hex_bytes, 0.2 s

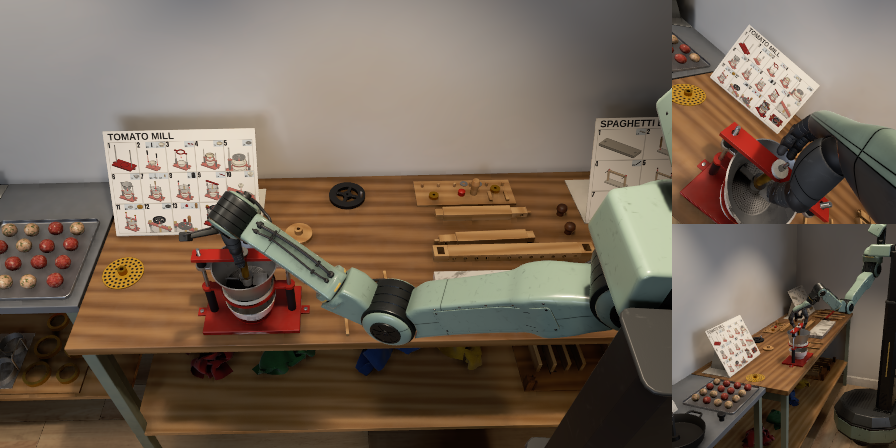R -228 910 811, 0 100 0, -11 0 99, 47, tips 20 24 148, 31 88 150, 8 92 150, -13 48 76. Base. Camera 1948, -1 72 70, 100 2 0

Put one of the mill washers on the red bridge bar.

8027F67F080080080097B8008008008008008008007E280480080180C800800800
